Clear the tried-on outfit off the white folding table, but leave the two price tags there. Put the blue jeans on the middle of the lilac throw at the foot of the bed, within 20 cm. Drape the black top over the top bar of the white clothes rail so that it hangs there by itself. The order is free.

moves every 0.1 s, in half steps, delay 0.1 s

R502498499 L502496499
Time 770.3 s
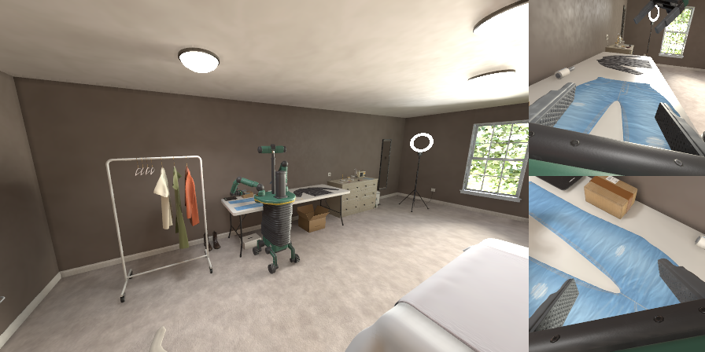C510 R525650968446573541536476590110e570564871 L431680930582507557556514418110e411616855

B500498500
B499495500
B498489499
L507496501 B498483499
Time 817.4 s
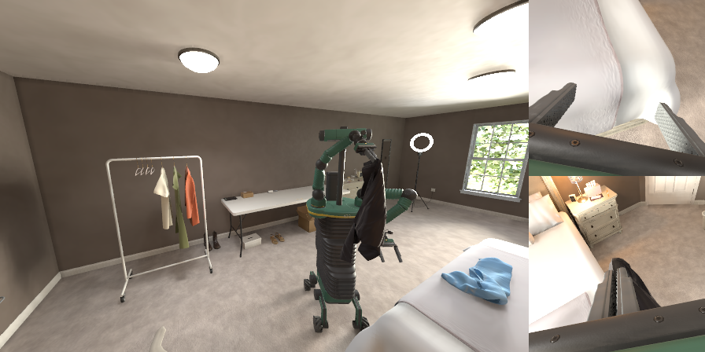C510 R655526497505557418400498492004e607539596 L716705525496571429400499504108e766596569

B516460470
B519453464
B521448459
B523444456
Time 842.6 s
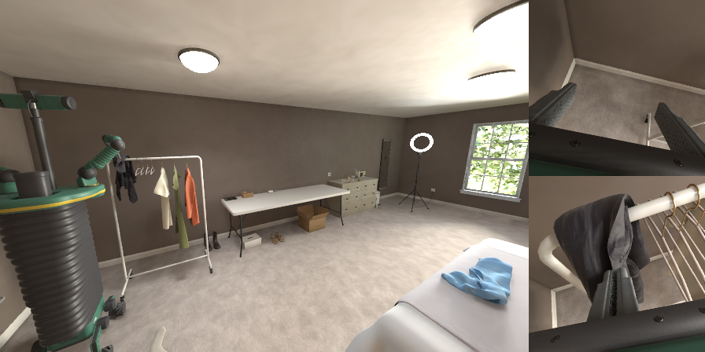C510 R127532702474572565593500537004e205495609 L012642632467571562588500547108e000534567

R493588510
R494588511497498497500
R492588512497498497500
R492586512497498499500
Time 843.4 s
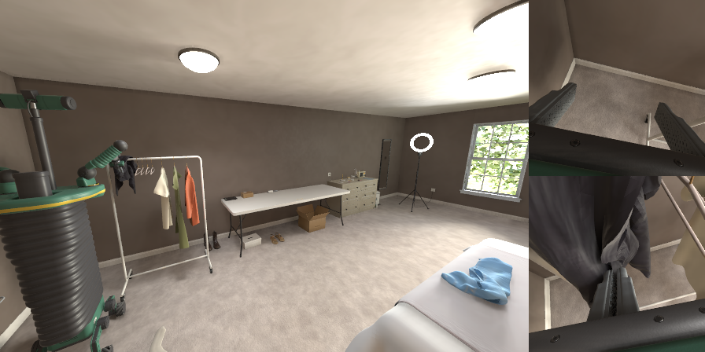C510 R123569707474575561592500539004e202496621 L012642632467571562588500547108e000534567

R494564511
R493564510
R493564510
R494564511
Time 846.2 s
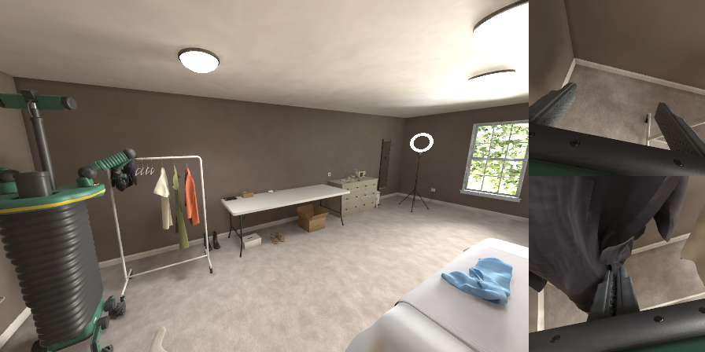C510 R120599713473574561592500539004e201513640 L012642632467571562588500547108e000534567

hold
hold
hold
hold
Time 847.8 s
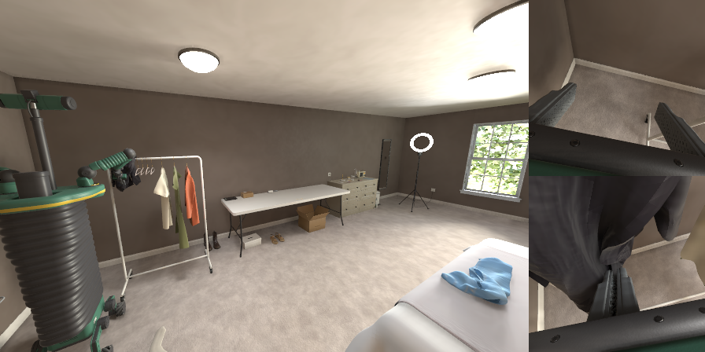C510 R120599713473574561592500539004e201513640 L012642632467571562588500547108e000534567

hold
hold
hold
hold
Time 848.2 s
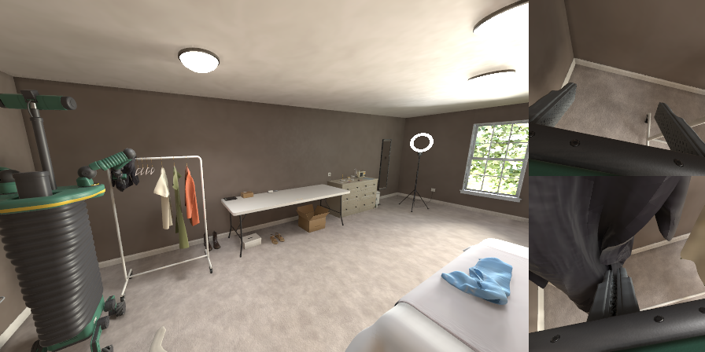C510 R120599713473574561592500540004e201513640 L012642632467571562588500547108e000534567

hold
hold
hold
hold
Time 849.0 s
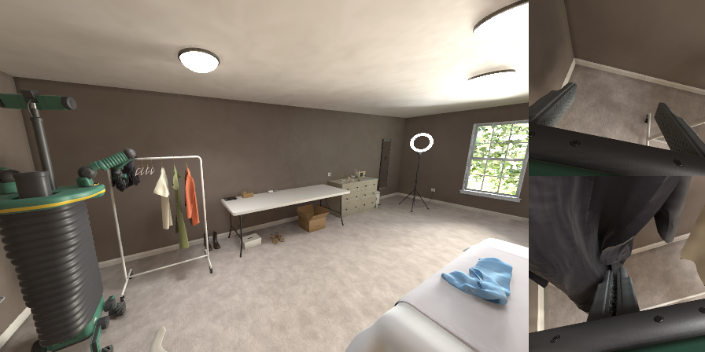C510 R120599713473574561592500539004e201513640 L012642632467571562588500547108e000534567

hold
hold
R501496497500500500540
R501496497500500500540
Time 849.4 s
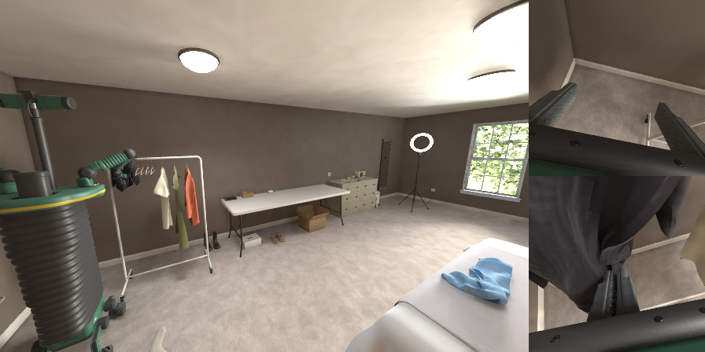C510 R120599713473574561592500539005e201513640 L012642632467571562588500547108e000534567

R501496497500500500538
hold
hold
hold
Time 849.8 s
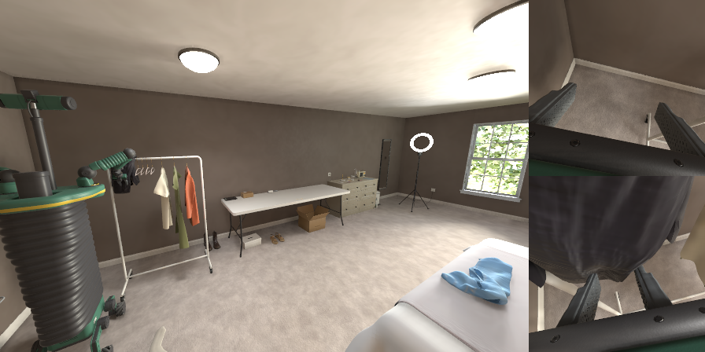C510 R120599713473574561592500539049e201513640 L012642632467571562588500547108e000534567

R500498496500500500508
R506504484
R514510467497500499511
R526518451495500498500
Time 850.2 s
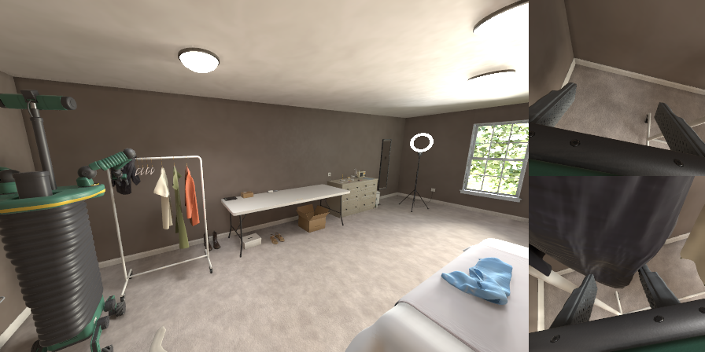C510 R121600711473575561592500540064e203513639 L012642632467571562588500547108e000534567

R534526439494500496510
R535536436494500496500
R532544440495500498510e531532482
R528560446e534556489
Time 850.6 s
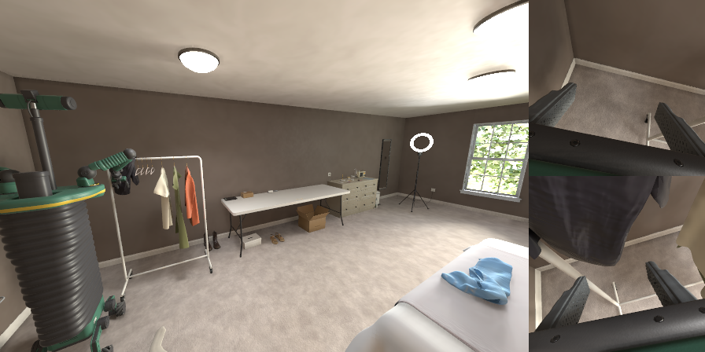C510 R127606699475578558592500540085e209516633 L012642632467571562588500547108e000534567

R527580453497500499509e536578497
R524594456e532594499
R523598459499500498508e532602492
R521596458e528600485
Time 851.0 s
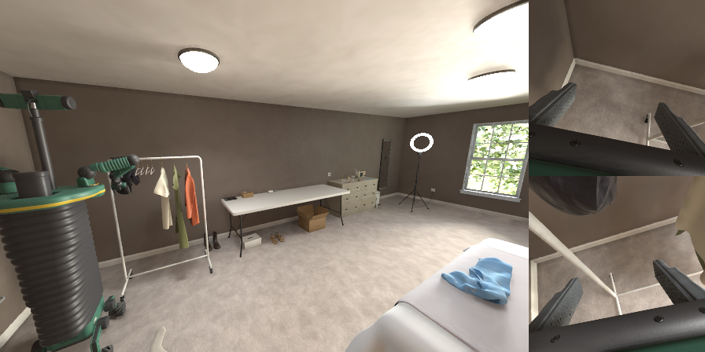C510 R133624690475579557592500540104e216535632 L012642632467571562588500547108e000534567

R521594458500500500504
R519582463
R514562472
R507536482
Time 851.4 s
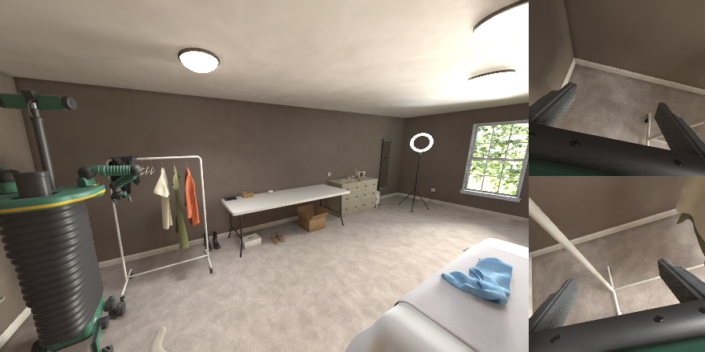C510 R137643682475578557592500540109e220552626 L012642632467571562588500547108e000534567

hold
hold
hold
hold
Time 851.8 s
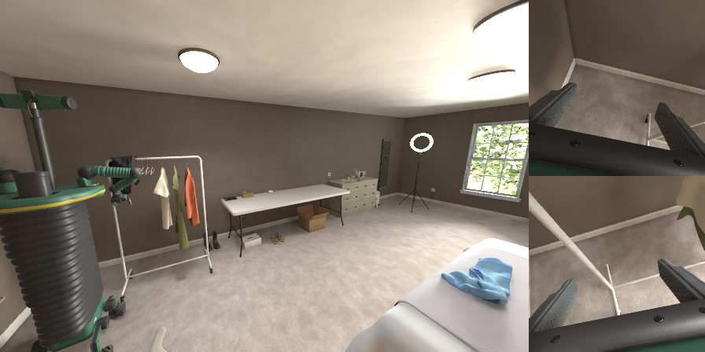C510 R137647681475579557592500540109e220554626 L012642632467571562588500547108e000534567

hold
hold
R501498497
hold
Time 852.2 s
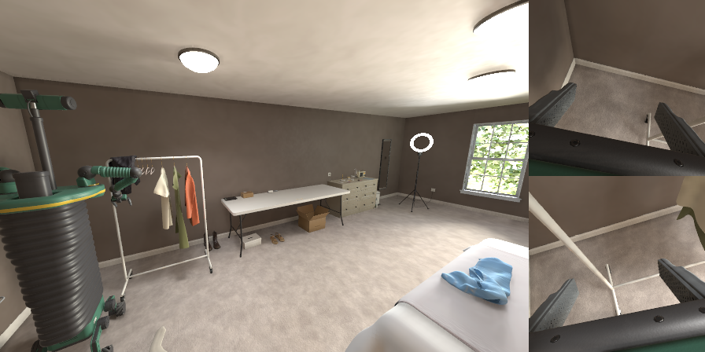C510 R137647681475579557592500540109e220554626 L012642632467571562588500547108e000534567

hold
hold
hold
hold
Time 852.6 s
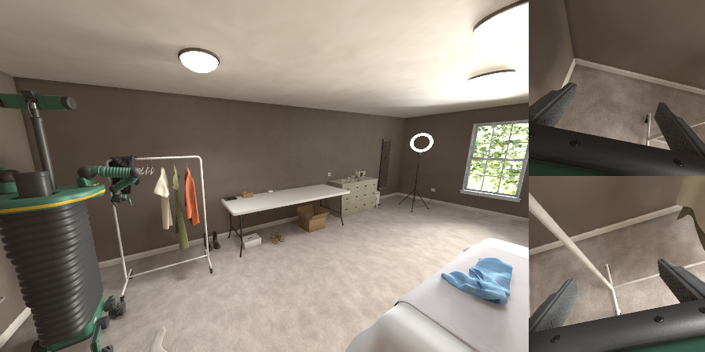C510 R137647681475579557592500540109e220554626 L012642632467571562588500547108e000534567

hold
hold
hold
hold
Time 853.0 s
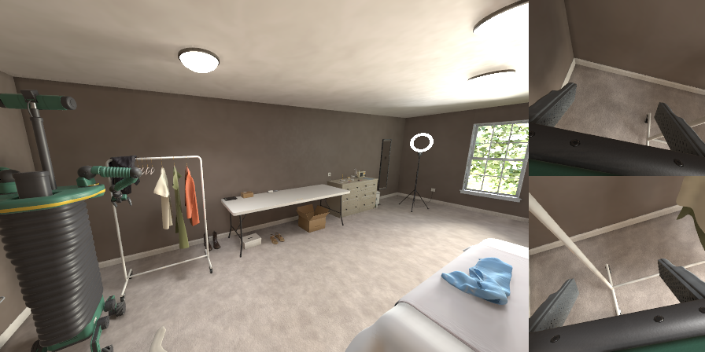C510 R137647681475579557592500540109e220554626 L012642632467571562588500547108e000534567

hold
hold
hold
hold
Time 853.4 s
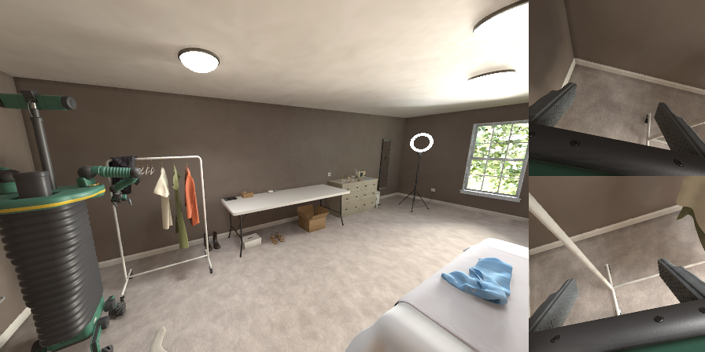C510 R137647681475579557592500540109e220554626 L012642632467571562588500547108e000534567

done
